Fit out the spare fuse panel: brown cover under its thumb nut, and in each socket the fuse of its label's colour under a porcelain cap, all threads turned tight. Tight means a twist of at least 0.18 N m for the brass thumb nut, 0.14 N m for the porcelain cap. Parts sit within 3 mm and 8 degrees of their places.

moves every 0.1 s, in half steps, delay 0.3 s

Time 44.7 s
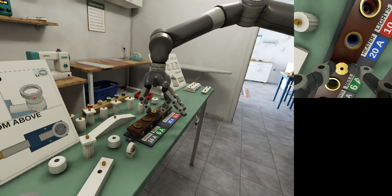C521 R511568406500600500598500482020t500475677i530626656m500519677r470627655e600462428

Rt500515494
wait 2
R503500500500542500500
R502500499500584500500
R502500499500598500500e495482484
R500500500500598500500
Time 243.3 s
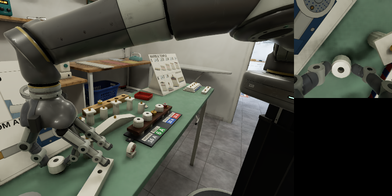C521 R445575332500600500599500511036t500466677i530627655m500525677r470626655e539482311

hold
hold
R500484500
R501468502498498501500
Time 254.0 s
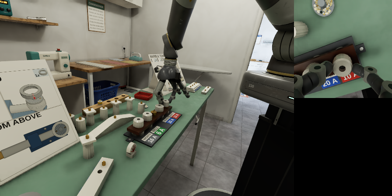C521 R526566431500600500587500549035t500469675i530627655m500527677r470626655e535437352

R501498504498604501500
R501498504498606501500
R502498506500606500500
R504498505502604499500
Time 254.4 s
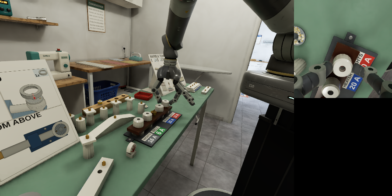C521 R526566431500600500596500471035t500469675i530627655m500527677r470626655e530450344

R505500506500604500500e487564477
R505498506500598500500e489560486
R506498505500560500500e494534489
R505498504500520500500e499506498
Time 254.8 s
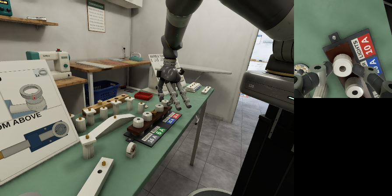C521 R526566431500600500544500410035t500469675i530627655m500527677r470626655e527462339

hold
hold
Rt500500501m500489497
Rm500496499
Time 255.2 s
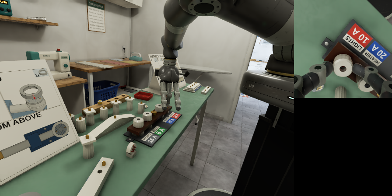C521 R526566431499600499508499400035t500470675i530627655m500528677r470626655e526470337

Rt500499500m500501500
R506498505502500499500t500499499m500502500
R505498504t500497499m500503500
R503498500500496500500t500498500
R503490500500488500500
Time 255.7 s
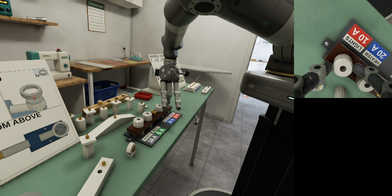C521 R526566432499600500508500400038t500468676i530627655m500529678r470626655e526470337

R501482502500472500500
R500486500500440500500t500499500i500499501m500501500
R500494500500410500500r500499501
R500498500500396500500t500498500m500502500
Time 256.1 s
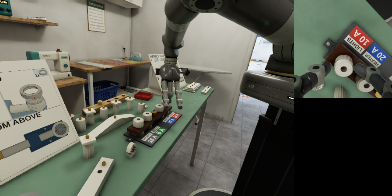C521 R527564432500600500515500401042t500466675i530627655m500532678r470626655e526469337

R499500498500394500500i500499501
R499500498502396499500i500499501r500499501
R500500500502396499500
R502498499500396500500i500499501
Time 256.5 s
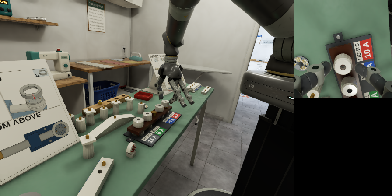C521 R526563432499600500574500433044t500465675i530626656m500533678r470626656e528457340

R502498499500396500500
R500500500500396500500e520450532
R499500498500396500500
R500498500500396500500
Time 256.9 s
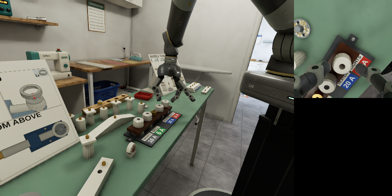C521 R527563432500600500600500507046t500465675i530625656m500534678r470625657e532444347

R500498500500396500500
R502500499500394500500
R502500499500394500500
R500498500500396500500e528464542
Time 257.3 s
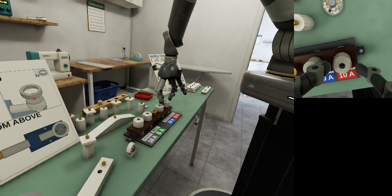C521 R526563432500600500564500577046t500465675i530625657m500534678r470625657e538432355

R500498500500396500500
R499500498500396500500
R500500500500396500500
R500498500500396500500
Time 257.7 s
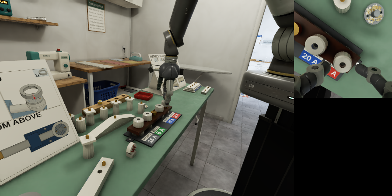C521 R526563432500600500487500599046t500464675i530625657m500534678r470625657e544423365

R500498500500396500500
R500500500500396500500e523482536
R500500500500396500500
R502500499500396500500
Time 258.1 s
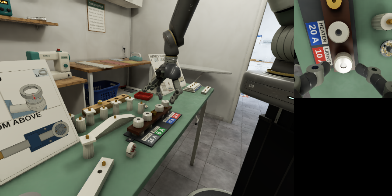C521 R526563431500600500426500567046t500464675i530625657m500534678r470625657e551416375

R502500499500398500500
R500500500500396500500
R500500500500396500500
R500498500500396500500
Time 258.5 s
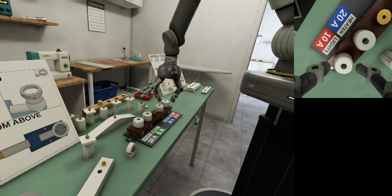C521 R527563431500600500402500482046t500464675i530625657m500534678r470625657e557412384

R500498500500398500500e518494526
R500500500500396500500
R500502500500402500500
R500510500500430500500
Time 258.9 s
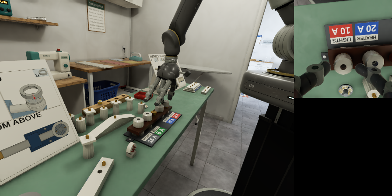C521 R527563431500600500445500417046t500464675i530625657m500534678r470625657e562410392

R500518500500460500500
R500514500500484500500
hold
R502500499
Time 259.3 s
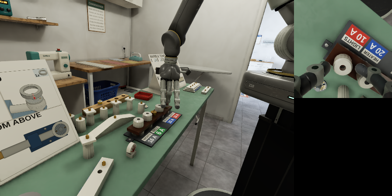C521 R527564431500600500501500400046t500464675i530625657m500534678r470625657e565410398

hold
Rt500503501m500497501
R500500500500500500500t500504501m500496501
R500500497m500496500
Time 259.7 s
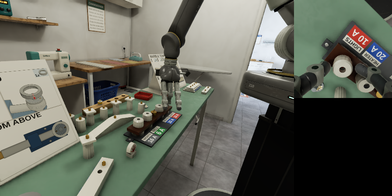C521 R527565431500600500508500400046t500464675i530625657m500534678r470625657e565411399

Rt500505500m500494500
Rt500501500m500494500
hold
Rt500502499m500498499
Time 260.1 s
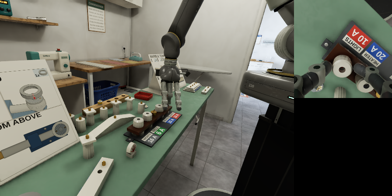C521 R527565431500600500508500400040t500467676i530625657m500530678r470625657e564411399

Rt500511497i500498502m500487495r500498502
Rt500520494i500494505m500474490r500494505
Rt500526491i500490508m500467485r500492507
Rr500492506
Ri500492506m500467486r500492506
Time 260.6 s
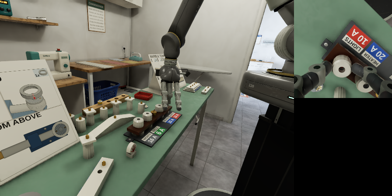C521 R527565431500600500508500400035t500468676i530624658m500526678r470624657e564411399

Ri500492505r500492506
Ri500492505r500492505
Ri500492505r500492505
Ri500492505r500493505
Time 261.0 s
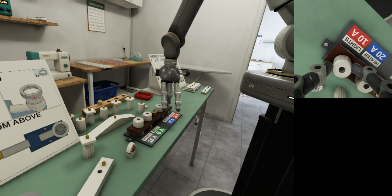C521 R527566431500600500508500400033t500469676i530614666m500525677r470614666e564411399

Ri500492505r500492505
Ri500509494r500508494
Ri500513492r500509494
Rr500512492
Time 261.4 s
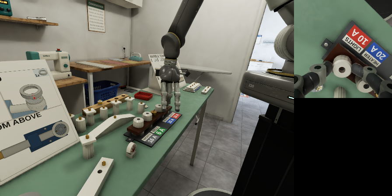C521 R527566431500600500508500400033t500469676i530604672m500525677r470606671e564411399

Ri500512491r500512491
Ri500509493r500505496
Ri500508493r500505496
Ri500506494r500505496
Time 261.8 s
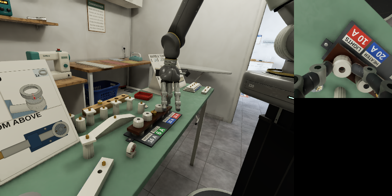C521 R527566431500600500508500400033t500469676i530615665m500525677r470615665e564411399

Ri500504496
hold
hold
R500500500500546500500
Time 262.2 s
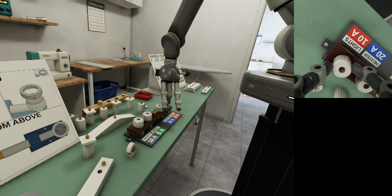C521 R527566431500600500508500400033t500469676i530622660m500525677r470620661e564411399

R500500500500592500500
R500500500500606500500e476506463
R500500500500606500500
R500500500500606500500
R501500502500606500500
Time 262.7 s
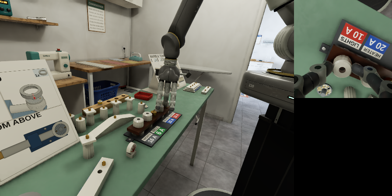C521 R526566431500600500484500401033t500469676i530623658m500526677r470621660e563411396

R501500502500606500500
R501500502500606500500e472514458
R502500503500604500500
R504500502500604497500
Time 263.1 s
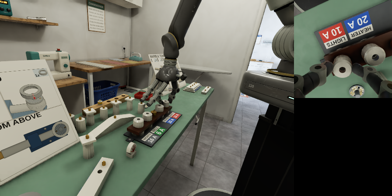C521 R526566431500600500412499453033t500470676i530623658m500526678r470621660e557413389

R504500502500606497500
R504500502500606500500
R506500501500606500500
R507500502499606498500e469530451
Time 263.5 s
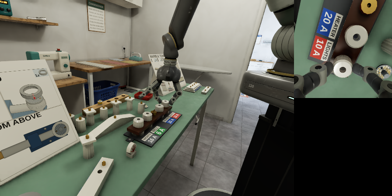C521 R526566431500600500405500532033t500470676i530623658m500526678r470621660e551416380

R508500501499604498500
R507500499500606497500
R507500499499606498500
R509500498499606498500
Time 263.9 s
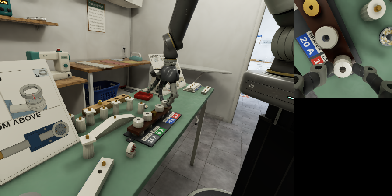C521 R526566431499600500459500591033t500470676i530623658m500526678r470621660e545421370

R509500498499606498500
R508500497499606498500
R508500497500606500500e474552454
R508500497500604500500e476554456
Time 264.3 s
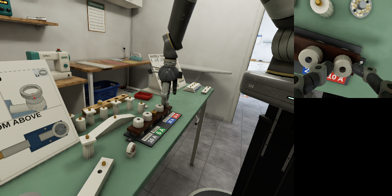C521 R526566432499600500539500592033t500470676i530623658m500526678r470621660e539430360

R506500495497604500500e478552462
R506500495497606500500
R506500495499606498500
R505500494500606500500
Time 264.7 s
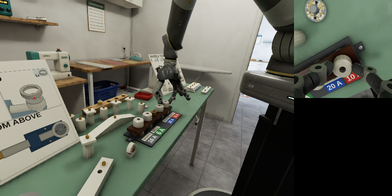C521 R526566432500600501594500535033t500470676i530623658m500526678r470621660e533441350

R504500495498606501500
R504500495498606501500
R502500496500606500500
R502500496500602500500
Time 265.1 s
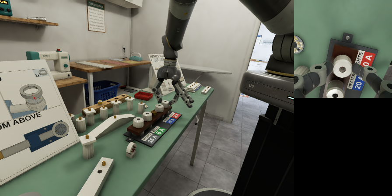C521 R526566432500600501590500456033t500470676i530624658m500526678r470621660e529453342

R502500496500576500500
R499500496498548501500
R495500496498524501500
hold
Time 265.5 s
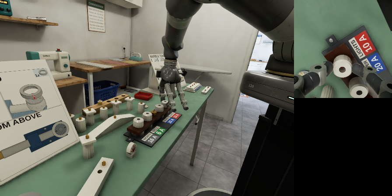C521 R527566431500600501530501405033t500470676i530624658m500526678r470621660e527465337

hold
Rt500518494m500474490r500503497
R498498497t500506498i500501499m500491497r500501499
Rt500499500i500501500m500501500r500499500
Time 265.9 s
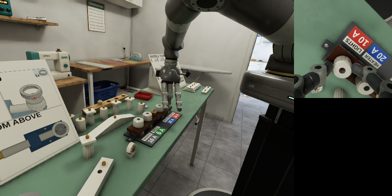C521 R527566431500600500510500400033t500470676i530624658m500526678r470621660e526468336

Rt500498500m500502500
R499500498500502500500t500497500i500501499m500503500r500502499
R502498499t500497500i500500501m500504500
R502488499t500488500i500501500m500513500r500506495
R502474499r500505496
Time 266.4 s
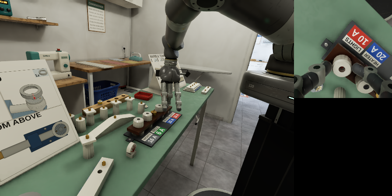C521 R526566431499600500509500400038t500466676i530623658m500528678r470617664e526468336

R501464502500496500500t500492500i500501499
R503456500500488500500t500497500m500504500r500502498
R502446499501480502500
R505436496502472503500
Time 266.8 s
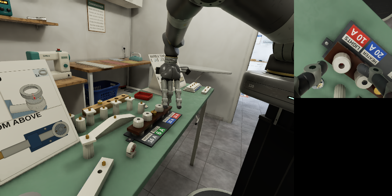C521 R526562431499600500509501400058t500457676i530623658m500539678r470623658e527466336

R511430494502470503500r500503497
R515430491502470503500
R526438485504470502500
R536450477504468502500
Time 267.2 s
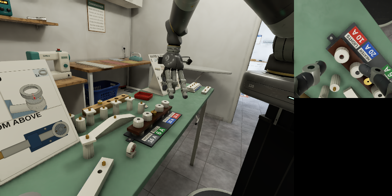C521 R527549430497600502526502403062t500456676i530625657m500541678r470622659e531455334

R538468473504468502500
R534486479504472502500
R520498487503484500500
R506500495
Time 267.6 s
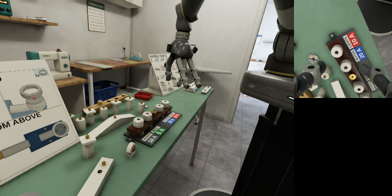C521 R533537426494600504548506413062t500456676i530625657m500541678r470622659e541441330

hold
hold
hold
hold
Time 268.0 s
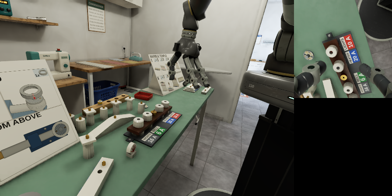C521 R537536424493600505557508418062t500456676i530625657m500541678r470622659e547437326

hold
hold
hold
hold
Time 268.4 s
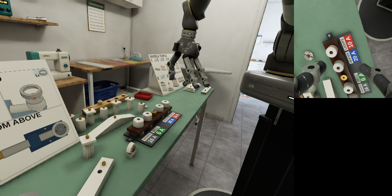C521 R537536424493600505557508418062t500456676i530625657m500541678r470622659e547437326

hold
hold
hold
hold
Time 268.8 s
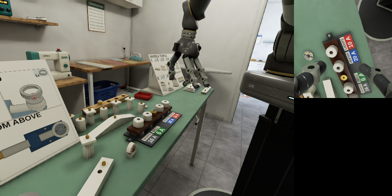C521 R537536424493600505557508418062t500456676i530625657m500541678r470622659e547437326

done
